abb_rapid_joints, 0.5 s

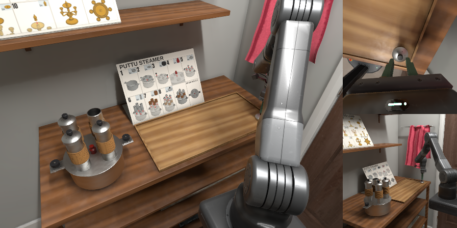R joints 35 52 76 0 52 -62, 482 -381 71, 0 0 -100, 44 -90 0, 32. Torso joints 494. Base. Camera -124 322 703, 73 -27 -63, -35 -94 -1
MoveAbsJ [35.3,52.4,75.6,-0.2,52.0,-61.6], vmax, fine, tool0;
g_MoveTo 32.3;
Set_torso [494.1];
Set_base [0.0,0.0,0.0];

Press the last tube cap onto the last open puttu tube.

MoveAbsJ [35.2,54.0,75.6,-0.2,50.5,-61.5], vmax, fine, tool0;
Set_base [0.1,-0.1,0.0];
